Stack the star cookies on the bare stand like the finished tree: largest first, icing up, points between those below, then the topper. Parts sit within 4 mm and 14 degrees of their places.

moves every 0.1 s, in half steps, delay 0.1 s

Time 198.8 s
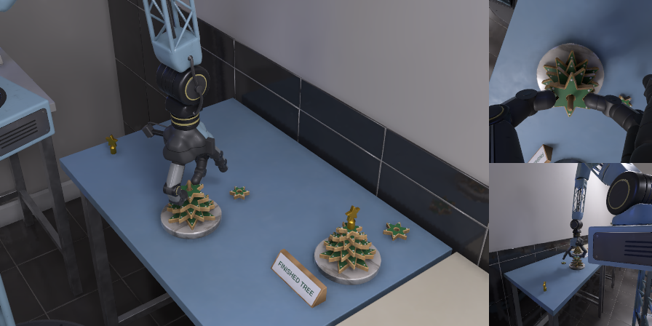C534 R470721544499600501540500592039t500467658i530610668m500530660r470610668e452538533

hold
hold
R500500500
hold
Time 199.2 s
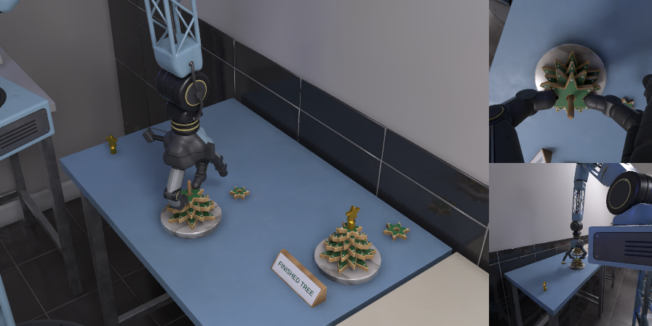C534 R470722544500600501540500592039t500467658i530610668m500530660r470610668e452539533

Ri500501500m500498499
Rt500501500i500501500m500499500
Rt500499500i500499500m500501500
hold
Rt500498500m500501500
Rt500497500i500504497m500503500r500503498
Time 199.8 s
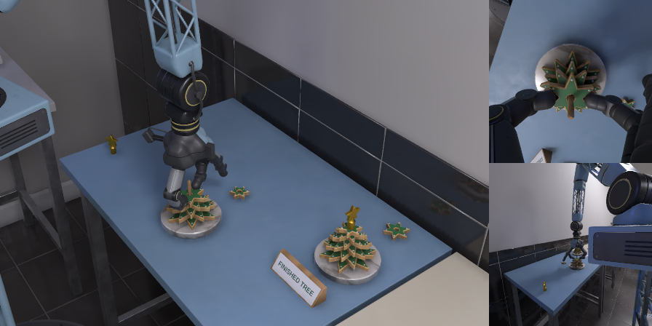C534 R470722544500600501540500592040t500467658i530609668m500531661r470610668e452539534

Rt500497500i500509494m500504500r500509494
Ri500510494r500511492
Ri500509494r500509493
Ri500506495r500506495
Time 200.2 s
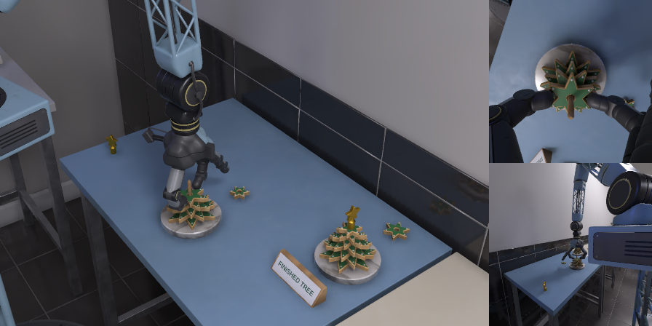C534 R470722544500600501540500592047t500464658i530620661m500534661r470620661e452539534

R500498500i500504496
R500492500i500503497r500502498
R500480500i500505496r500501499
R499462502500496500500
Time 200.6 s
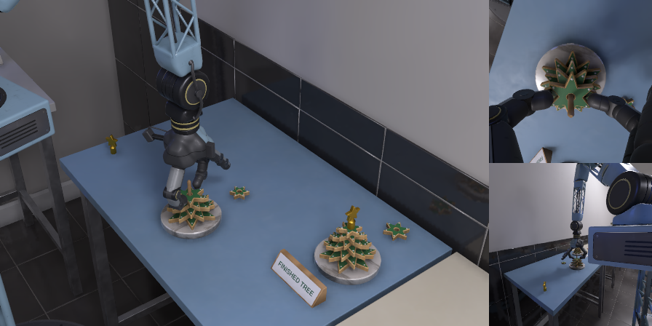C534 R470721544500600501540500592047t500464658i530621661m500534661r470624658e452538533

R500444500500492500500
R501422498500484500500i500501499
R505408498500474500500e420440450
R520408497500470500500e425448453
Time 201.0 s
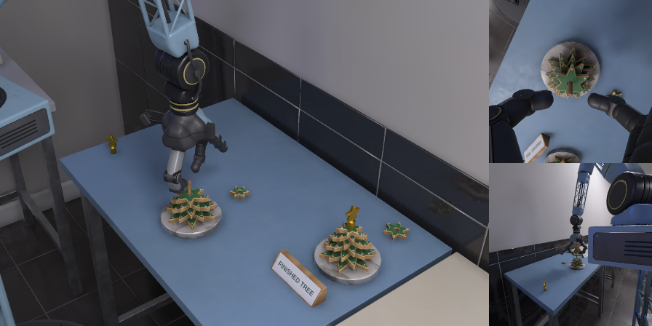C534 R471705543500600500529500596047t500464658i530625657m500534661r470624657e438526524

R542420499499470502500e446468449
R573446493501470503500e483496444
R595470490501468503500e517518450
R610490489502466501500
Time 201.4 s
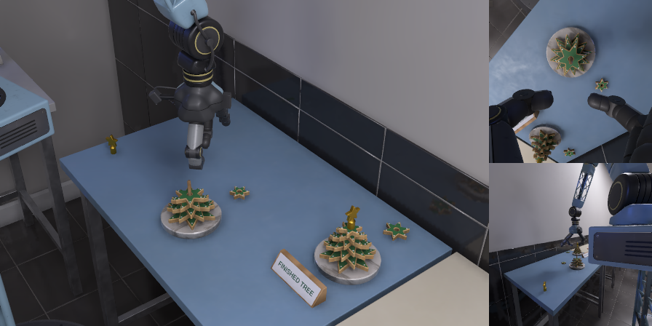C534 R481693543500600500510500599047t500464658i530625657m500534661r470624657e431522516

R616500490500464500500
R615504487500464500500
R614504489501466498500
R616506490501466498500
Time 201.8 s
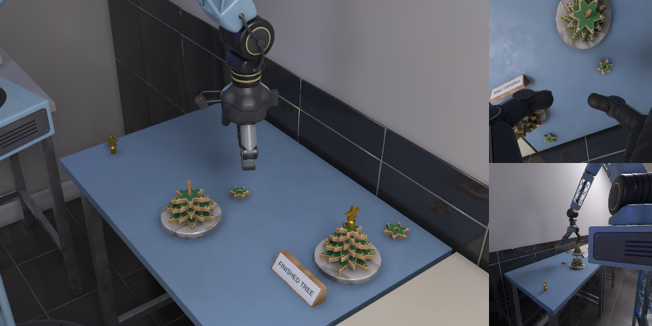C534 R508693540499600500482499598047t500464658i530625657m500534661r470624657e444534505

R614510489499466497500
R613520491499464497500
R609530490501464498500
R604542490501466498500
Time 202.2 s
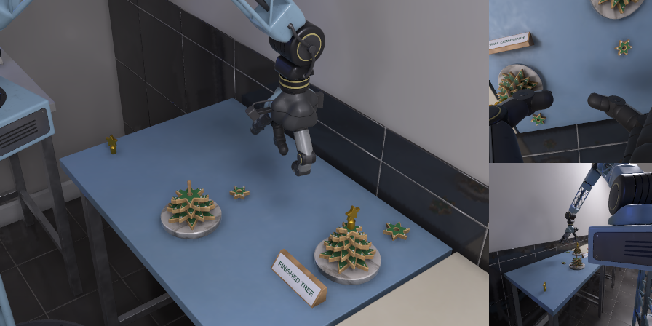C534 R528695538499600500460499592047t500464658i530625657m500534661r470624657e453544501

R603552489499466497500e565592479
R599558492499464497500e562596484
R597562491499464497500
R596562493499464497500
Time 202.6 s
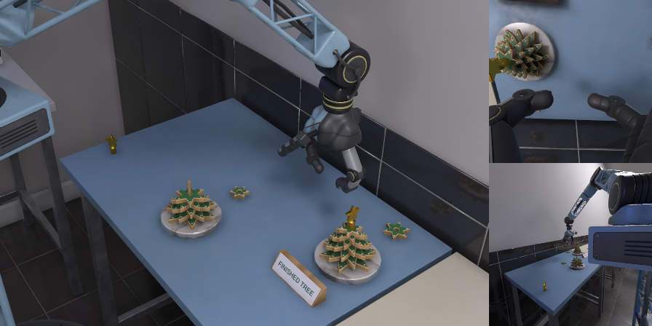C534 R552708536498600500435499576047t500464658i530625657m500534661r470624657e470569496

R596562492499466497500
R596560492499466497500
R594560493501466498500
R588558495499468497500
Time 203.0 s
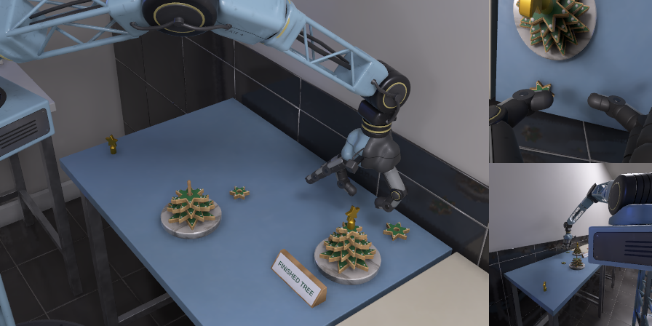C534 R572720534498600501419498558047t500464658i530625657m500534661r470624657e480592498

R576554495500472496500
R561550498500476496500
R545548498499480497500
R527546501
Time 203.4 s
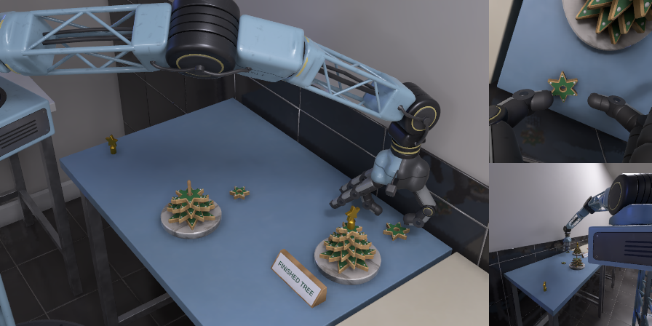C534 R585731533498600501409498542047t500464658i530625657m500534661r470624657e486611503

R510540503499496497500
R501526503
R499516502
hold
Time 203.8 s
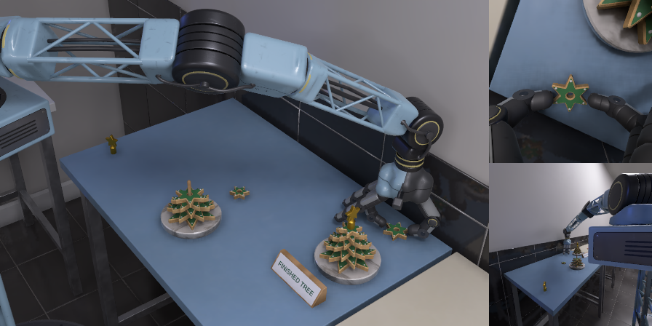C534 R586737533499600500409499541047t500464658i530625657m500534661r470624657e487617505

R500502500
hold
hold
R499502502m500499500
R497502501500498500500t500504500m500496500
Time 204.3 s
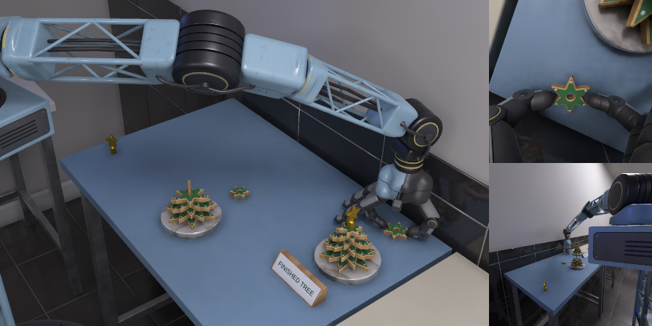C534 R586738533499600500409499541047t500464658i530625657m500534661r470624657e487617505

R497502501
Rm500496500
Rt500504500m500494500
R500500500t500505500
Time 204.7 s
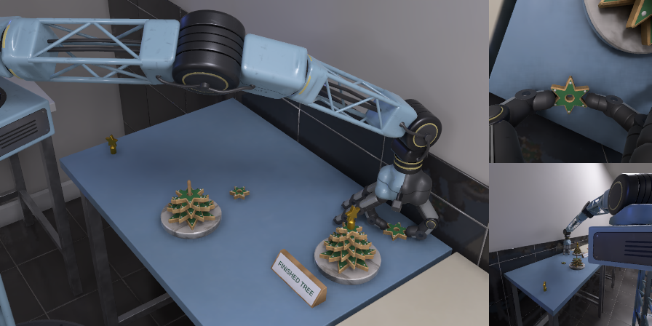C534 R586738533499600500408499540039t500467658i530625657m500530661r470624657e487617505

Rt500505500m500494500
Rt500500499m500498499
Rt500501499i500497503m500495498r500497502
Rt500502498i500493506m500494497r500493506
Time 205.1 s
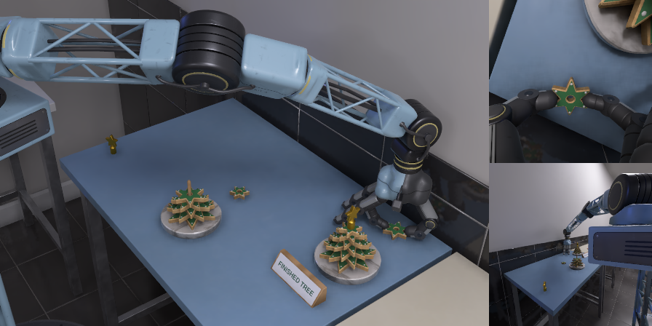C534 R586738533499600500408499540034t500469658i530624657m500527661r470623658e487617505

Rt500503499i500493506r500492506
R500498500i500492506m500494498r500492506
R500492500i500492506r500492506
R500484500t500504498i500492506r500492505
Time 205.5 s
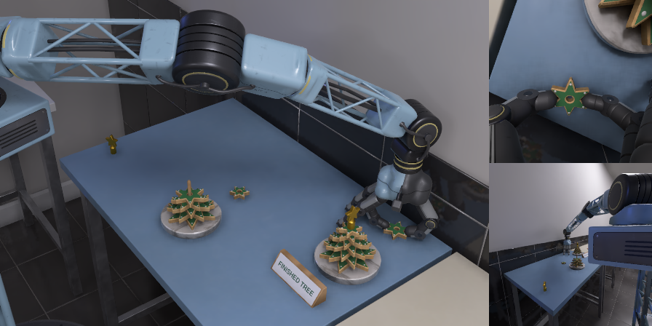C534 R586738533499600500408499540034t500469658i530615665m500526660r470614665e487617505

R496470500i500492505m500495498r500492505e495478488
R488458500i500494504r500492505e493462484
R471448502i500496503r500493504e485440473
R451444505i500495502r500494504
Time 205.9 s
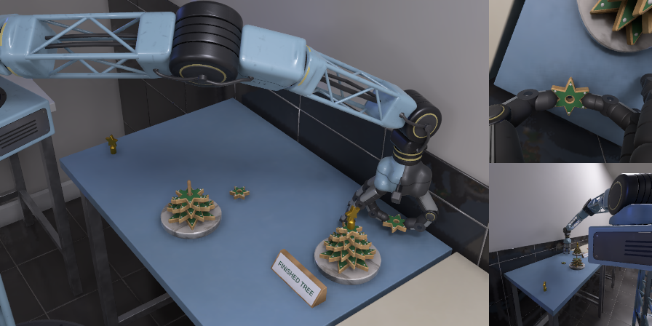C534 R584730533499600500408499540033t500469658i530607670m500526660r470604671e485609502

R427442507i500498501r500496502
R408444508
R399446507i500497501
R397448508i500497501
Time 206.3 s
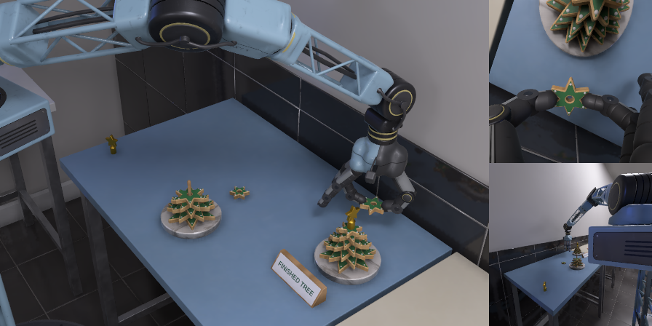C534 R566719535500600500408500540033t500469658i530604672m500526660r470600674e477586494

R396448510
R395450512i500498501e448410478
R395450512e446416481
R394452509e445418487
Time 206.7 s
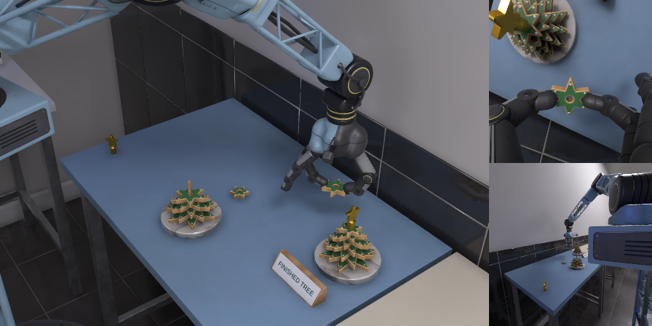C534 R545708537501600500408500540033t500469658i530601673m500526660r470600674e467567490

R393458511e445422492
R389468513e446430497
R387484512e451438502
R386496511e457444508
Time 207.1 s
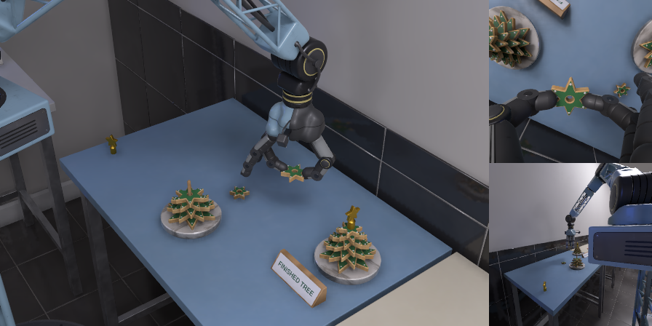C534 R522702539500600500408500540033t500469658i530600674m500526660r470600673e455551490

R385504513e462450511
R385510513e465456517
R386512511e469460522
R386512511e471462527
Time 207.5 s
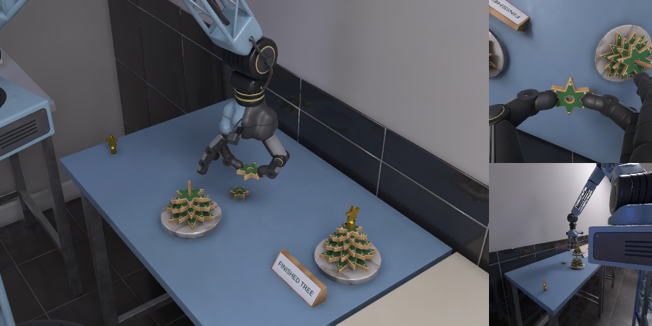C534 R498703541500600500408500540033t500469658i530600674m500526660r470600673e447541495

R390512511e473464531
R397512511e478470536
R414510509e481474533
R432508507e487482527
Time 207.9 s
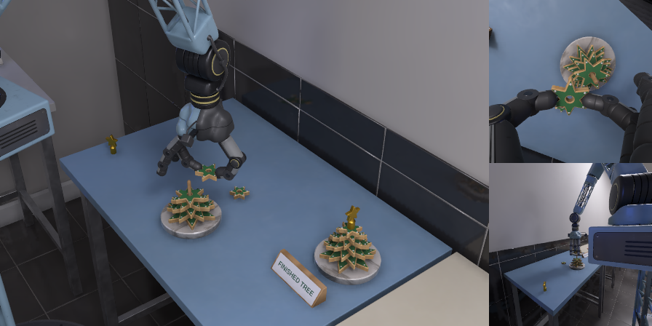C534 R479706543500600500408500540033t500469658i530600674m500526660r470600673e443535501

R454504504e492488518
R471502502e497492510
R486502501e501498503
hold
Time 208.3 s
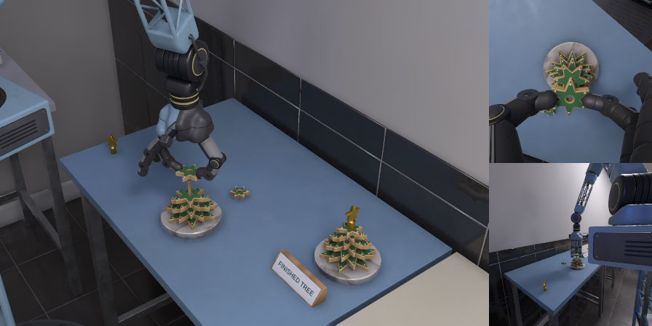C534 R470706544499600500408499540033t500469658i530600674m500526660r470600673e441532506

hold
hold
R500510500
R500520500
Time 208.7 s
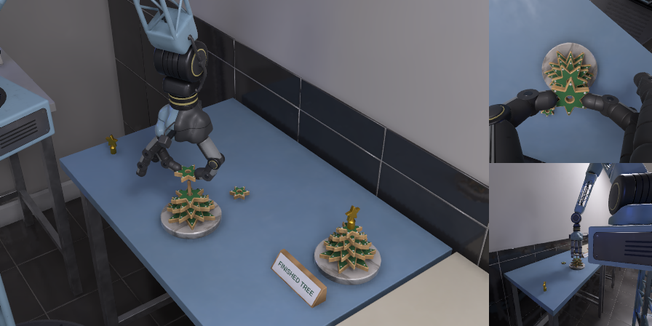C534 R470707544499600500408499540033t500469658i530600674m500526660r470600673e441532506

R502526501
R502528501
R500540500
R500550500
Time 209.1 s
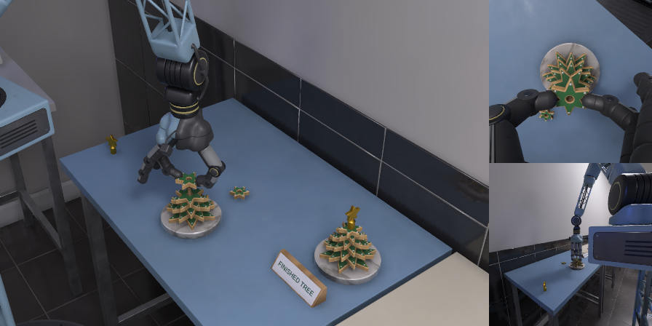C534 R470712544499600500408499540033t500469658i530600674m500526660r470600673e446535508

R500542500
R500522500
hold
hold
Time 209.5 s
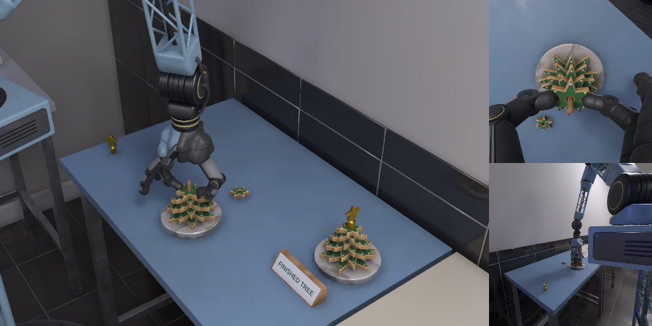C534 R470720544499600500408499540033t500469658i530600674m500526660r470600673e452540515

R500500500
hold
Rt500503499m500496499
Rt500501500m500499500
Rt500499500m500501500
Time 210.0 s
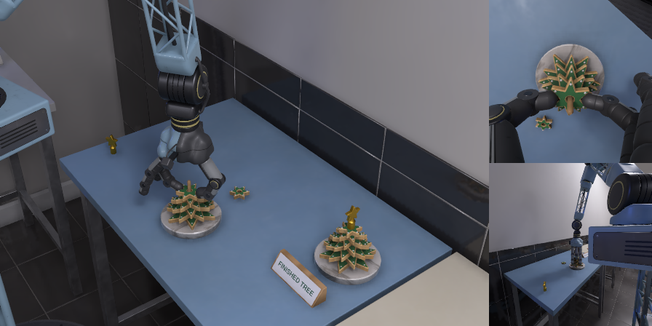C534 R470720544499600500408499540034t500469658i530600674m500526660r470600673e452540515

hold
Rt500498500m500501500
Rm500501500
Rt500497500m500503500
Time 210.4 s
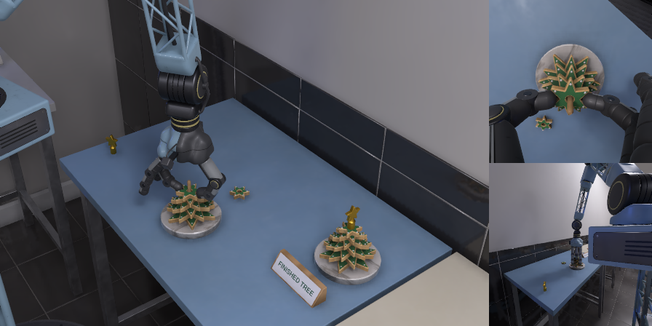C534 R470720544499600500408499540037t500468658i530600674m500528660r470600673e452540515

Ri500502499m500503500r500502499
Rt500499500i500513493m500503500r500513493
Ri500518489r500516490
R500498500i500516489r500516489
R500492500i500511491r500512491
